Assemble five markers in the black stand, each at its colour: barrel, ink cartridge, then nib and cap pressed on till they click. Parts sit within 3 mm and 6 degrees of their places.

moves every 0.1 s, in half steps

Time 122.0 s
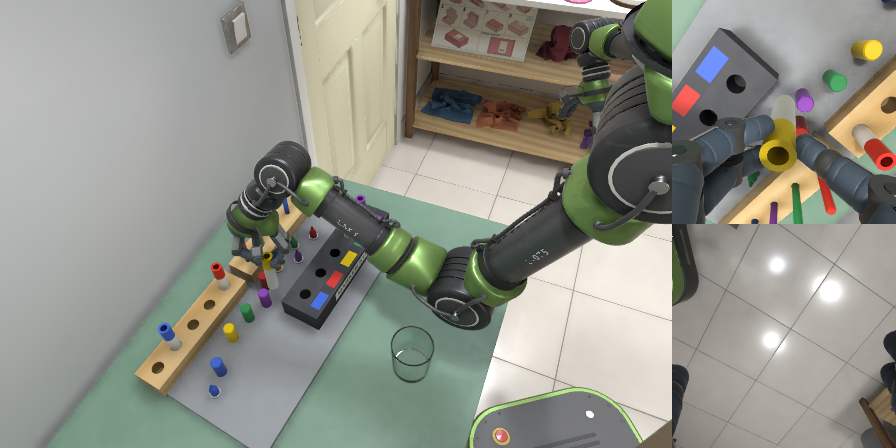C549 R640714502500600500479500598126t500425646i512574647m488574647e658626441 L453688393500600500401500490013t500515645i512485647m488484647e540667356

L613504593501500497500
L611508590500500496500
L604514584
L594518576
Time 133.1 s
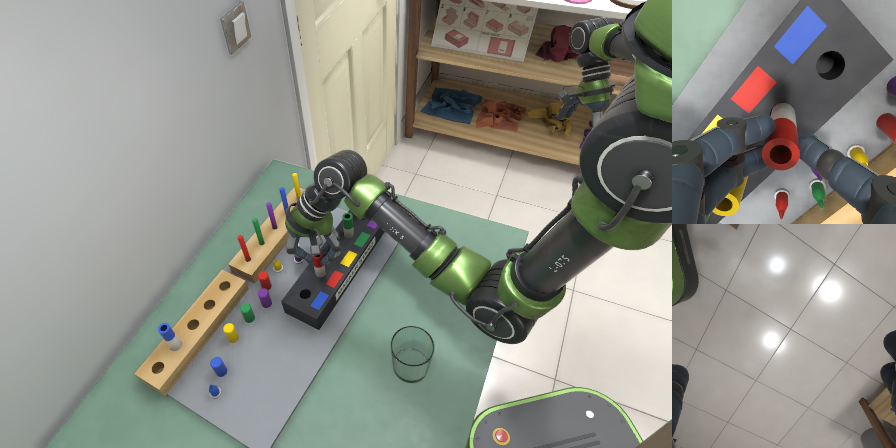C549 R641714502500600500479500598126t500425646i512574647m488574647e658626441 L474705403502600500401502490014t500517645i512485647m488485646e555672352

Lt500502500i500498500m500497500
Lt500503500i500497500m500496500
Lt500504500i500495500m500495500
Lt500507500i500492500m500493500
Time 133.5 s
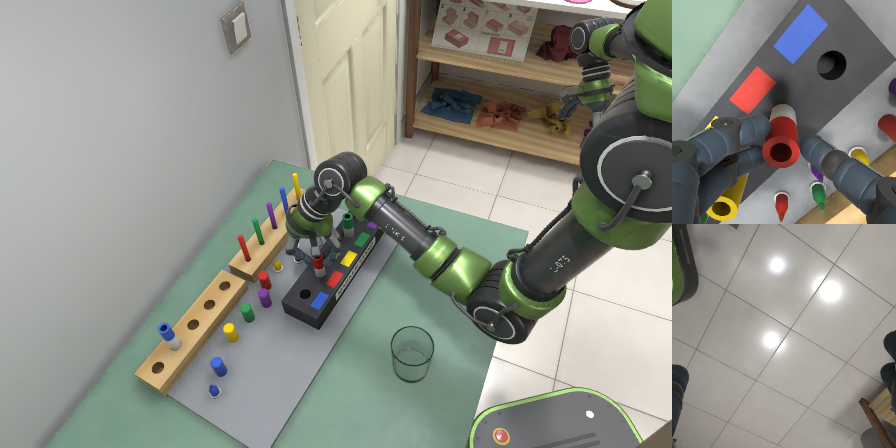C549 R641714502500600500479500598126t500425646i512574647m488574647e658626441 L474706404502600500401502490022t500520645i512481647m488480646e555672352

hold
hold
hold
L501486497t500501501
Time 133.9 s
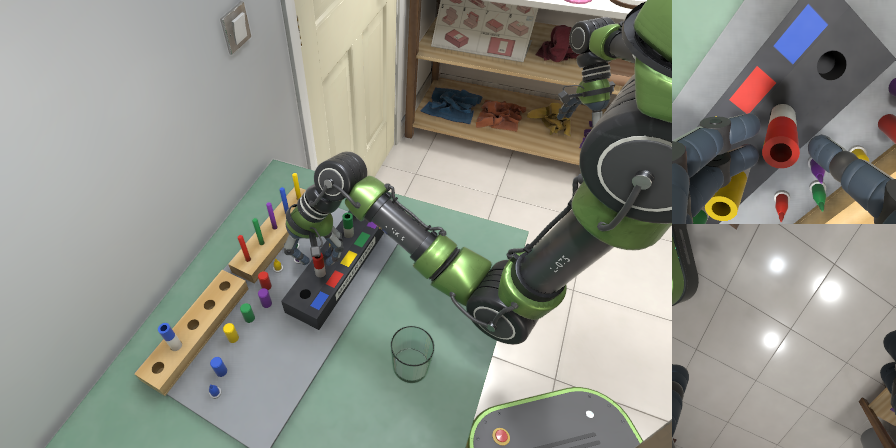C549 R641714502500600500479500598126t500425646i512574647m488574647e658626441 L474706404502600500401502490032t500525645i512476647m488476646e555672352

L498472496
L483454488
L464442478
L435446463t500499500
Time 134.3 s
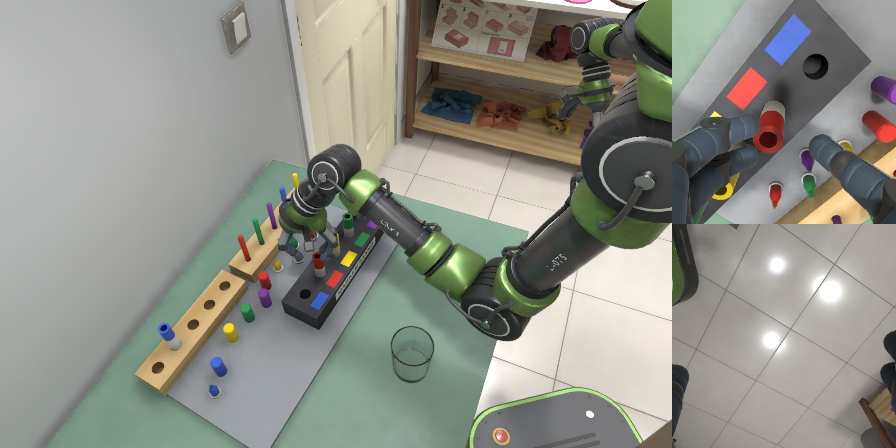C549 R641714502500600500479500598126t500425646i512574647m488574647e658626441 L470699402502600500401502490033t500526646i512476647m488476646e553671353

L408456450501500502500
L392472440
L383482435499500503500
L380490434
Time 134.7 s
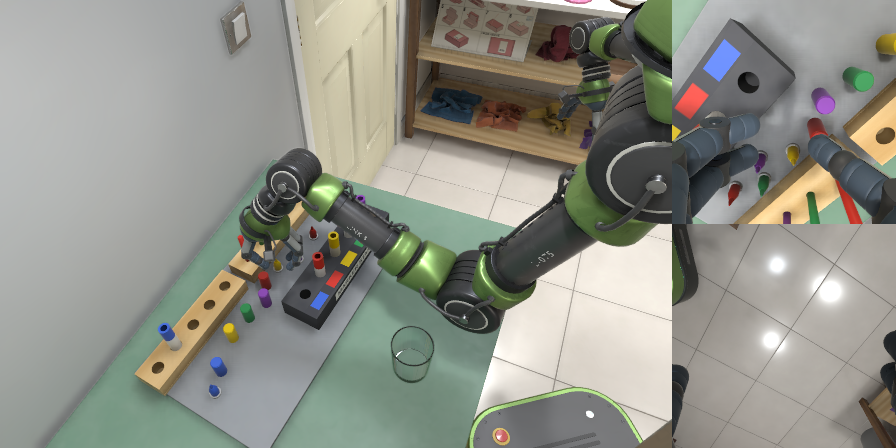C549 R640714502500600500479500598126t500425646i512574647m488574647e658626441 L453695393502600500401502490032t500525646i512476647m488476646e543668355

L380496434
L382500433500500504500
L382502433
L382504433
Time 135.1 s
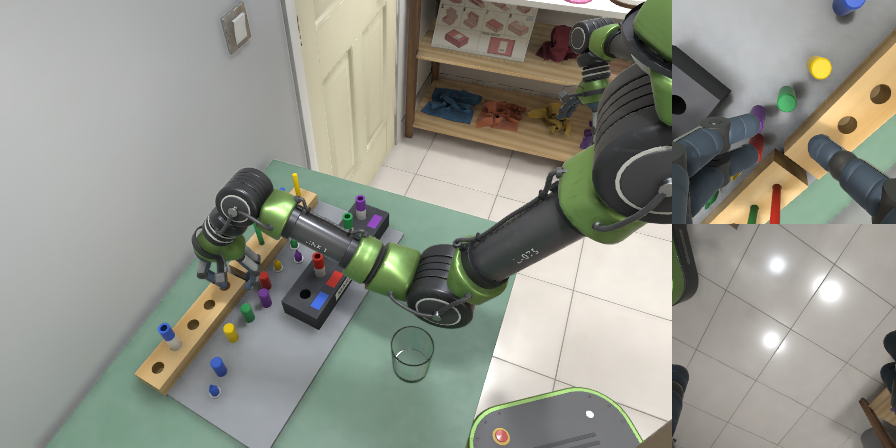C549 R640714502500600500479500598126t500425646i512574647m488574647e658626441 L433695382501600500400501490032t500525646i512476647m488476646e530663355

L380506434
L380510434
L383512435500498504500
L392514440
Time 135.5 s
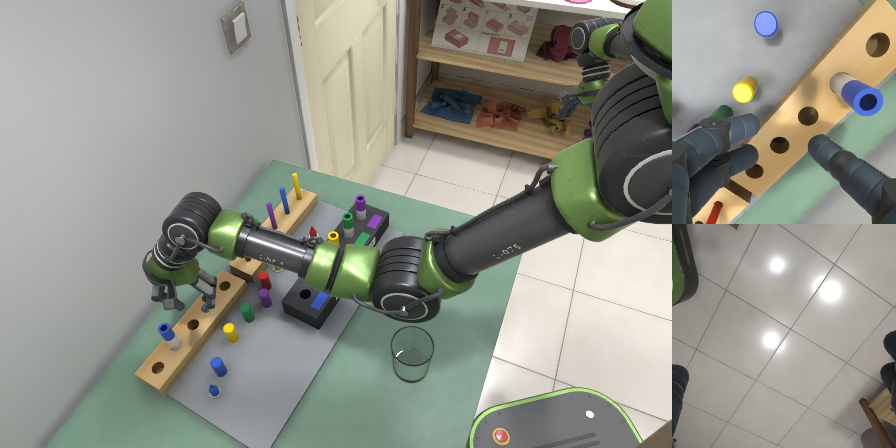C549 R640714502500600500479500598126t500425646i512574647m488574647e658626441 L413697372500600500401500490032t500525646i512476647m488476646e516655353

L406514446
L428512458500500504500
L449508469
L471504483
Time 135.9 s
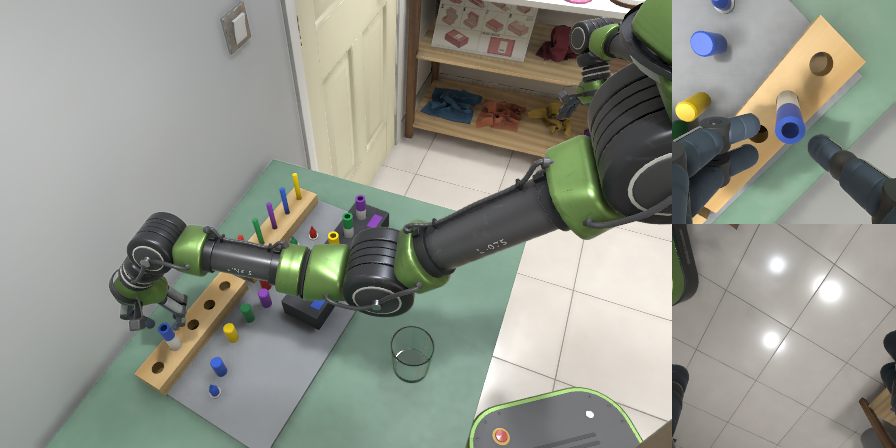C549 R640714502500600500479500598126t500425646i512574647m488574647e658626441 L401699365499600500401499490032t500525646i512476647m488476646e506646351

L487500491
hold
hold
hold
L504512498
